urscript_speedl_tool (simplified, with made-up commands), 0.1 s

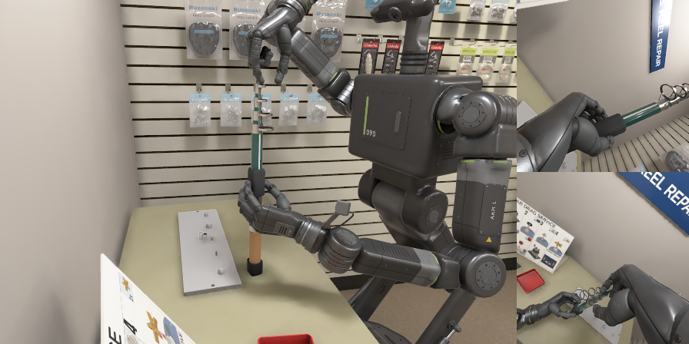R 23 20 683, 3 100 -7, -90 0 -43, 13, tips 15 27 124, 15 67 125, 7 43 74, -10 40 66, -21 39 60. L -1 255 678, -41 -40 82, 89 1 45, 28, tips 15 -22 125, 21 -64 126, 4 -65 125, -12 -64 122, -28 -61 109. Base. Camera 1285, 1 31 95, 100 -2 0

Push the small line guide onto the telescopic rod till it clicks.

right: speedl(in_tool([0.003, 0.001, 0.004, 0.00, 0.00, 0.00]), a=5)
right: rq_move(220)
right: set_thumb([0.000, 0.000, 0.000])
right: set_index([-0.004, 0.011, -0.002])
right: set_middle([0.000, 0.000, 0.000])
right: set_ring([0.000, 0.000, 0.000])
right: set_little([0.000, 0.000, 0.000])
left: speedl(in_tool([0.000, 0.000, 0.000, 0.00, 0.00, 0.00]), a=5)
left: rq_move(221)
left: set_thumb([0.000, 0.000, 0.000])
left: set_index([0.000, 0.000, 0.000])
left: set_middle([0.000, 0.000, 0.000])
left: set_ring([0.000, 0.000, 0.000])
left: set_little([0.000, 0.000, 0.000])
set_base([0.000, 0.000, 0.00])
